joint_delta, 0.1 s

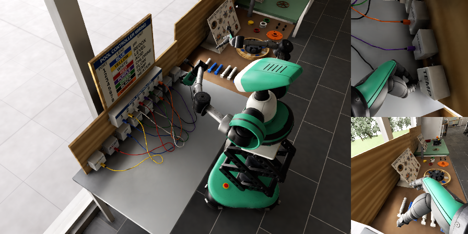R joints 148 86 -109 133 -128 103 -42, 495 -399 263, 70 1 -71, 0 -100 0, 96, tips 15 -12 123, 21 106 124, 4 106 125, -13 107 122, -28 104 102. L joints 103 -10 -94 58 -121 84 7, 647 -141 66, 66 -41 -63, 3 -82 57, 3, tips 17 -34 124, 16 -59 125, 6 -45 64, -11 -43 57, -22 -42 52. Torso joints 159. Base. Camera -15 1013 1353, 32 -52 -79, -85 -53 0

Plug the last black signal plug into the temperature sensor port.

Rt500500500i500500500m500500500r500500500l500500500 L499492502478502496490497t501495499i501506498m500500500r501501499l501500500 B500500500
